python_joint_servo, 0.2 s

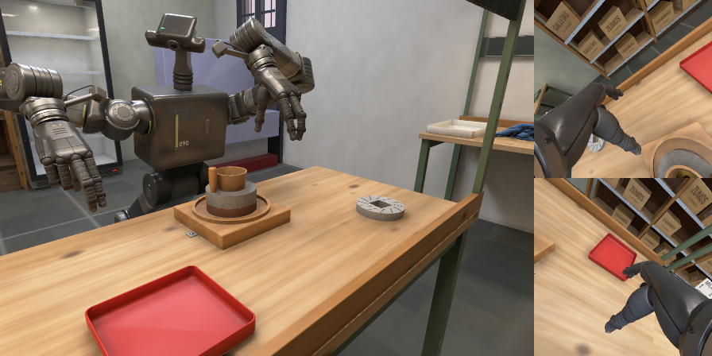R joints 42 110 -23 117 101 -56 22, 415 -431 172, 0 7 -100, 100 1 0, 96, tips 15 -12 123, 23 106 124, 6 106 125, -10 40 66, -22 39 60. L joints 122 4 -81 76 74 -94 70, 554 -67 268, 0 0 -100, -100 0 0, 96, tips 15 12 123, 23 -106 124, 6 -106 125, -10 -40 67, -21 -39 59. Torso joints 182. Base. Camera 1059 -586 394, -68 66 -31, 70 72 1
right.servo_j([0.730, 1.922, -0.401, 2.047, 1.757, -0.969, 0.379])
right.gripper.move(0.096)
right.move_thumb(0.015, -0.012, 0.123)
right.move_index(0.023, 0.106, 0.124)
right.move_middle(0.006, 0.106, 0.125)
right.move_ring(-0.010, 0.040, 0.066)
right.move_little(-0.022, 0.039, 0.060)
left.servo_j([2.125, 0.073, -1.417, 1.321, 1.291, -1.635, 1.220])
left.gripper.move(0.096)
left.move_thumb(0.015, 0.012, 0.123)
left.move_index(0.023, -0.106, 0.124)
left.move_middle(0.006, -0.106, 0.125)
left.move_ring(-0.010, -0.040, 0.067)
left.move_little(-0.021, -0.039, 0.059)
torso.move(0.182)
base.move(0.000, 0.000, 0.000)

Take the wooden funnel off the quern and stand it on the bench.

right.servo_j([0.841, 1.794, -0.459, 2.055, 1.720, -1.044, 0.410])
right.move_middle(0.005, 0.106, 0.125)
right.move_ring(-0.010, 0.040, 0.067)
right.move_little(-0.021, 0.039, 0.060)
left.servo_j([2.126, 0.073, -1.417, 1.321, 1.291, -1.635, 1.219])
left.move_middle(0.005, -0.106, 0.125)
